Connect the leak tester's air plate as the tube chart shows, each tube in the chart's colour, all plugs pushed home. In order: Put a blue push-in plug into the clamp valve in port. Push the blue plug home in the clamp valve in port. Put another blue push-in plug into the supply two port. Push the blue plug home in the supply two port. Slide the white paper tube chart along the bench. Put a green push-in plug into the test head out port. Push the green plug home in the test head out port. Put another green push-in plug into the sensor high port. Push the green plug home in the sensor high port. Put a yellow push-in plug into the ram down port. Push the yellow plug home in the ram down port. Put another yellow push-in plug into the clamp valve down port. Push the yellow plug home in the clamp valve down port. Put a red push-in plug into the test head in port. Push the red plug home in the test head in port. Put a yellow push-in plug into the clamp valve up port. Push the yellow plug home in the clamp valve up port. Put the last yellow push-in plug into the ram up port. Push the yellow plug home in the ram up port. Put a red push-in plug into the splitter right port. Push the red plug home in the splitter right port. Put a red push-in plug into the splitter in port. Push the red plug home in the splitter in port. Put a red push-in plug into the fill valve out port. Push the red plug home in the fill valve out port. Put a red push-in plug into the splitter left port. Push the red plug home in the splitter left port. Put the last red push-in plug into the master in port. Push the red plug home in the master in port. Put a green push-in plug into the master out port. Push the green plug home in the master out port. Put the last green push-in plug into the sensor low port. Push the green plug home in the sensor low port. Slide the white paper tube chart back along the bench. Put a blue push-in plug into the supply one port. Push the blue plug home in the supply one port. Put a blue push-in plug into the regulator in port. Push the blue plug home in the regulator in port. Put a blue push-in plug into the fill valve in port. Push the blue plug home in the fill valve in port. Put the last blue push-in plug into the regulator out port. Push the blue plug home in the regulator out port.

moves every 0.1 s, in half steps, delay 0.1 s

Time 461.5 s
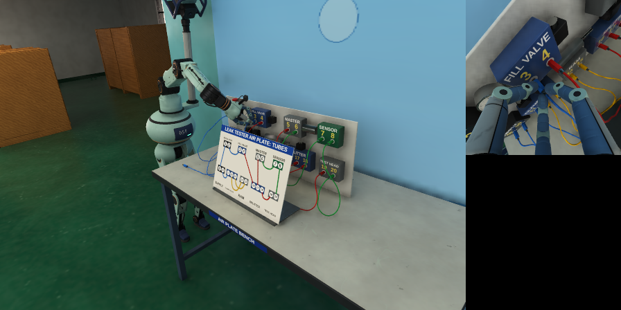C524 R512618612569566530465566434010t500482647i508504645m490504645e427557667

Ri478492484m523493484
Ri478494484m523494484
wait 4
R505500504
R508502506
R513502512
R522502518
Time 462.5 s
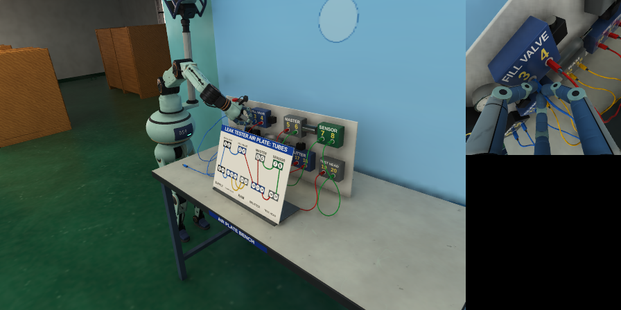C524 R512619611569566530465566434008t500481647i507501642m491501643e428558667

R523502519
R522502518
R517500517
R514500518
R507500507
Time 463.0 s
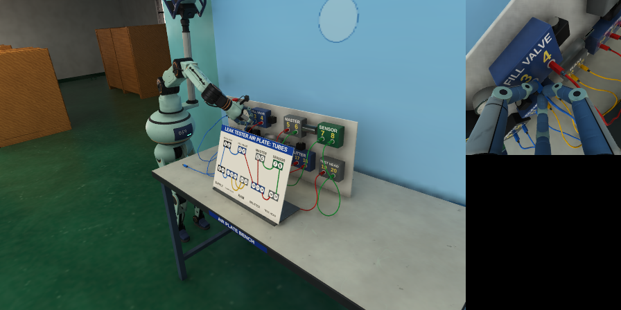C524 R513619612569566530464566434008t500482647i507503642m491504643e428556668

R498502499
R500502497
R500500500
hold
hold
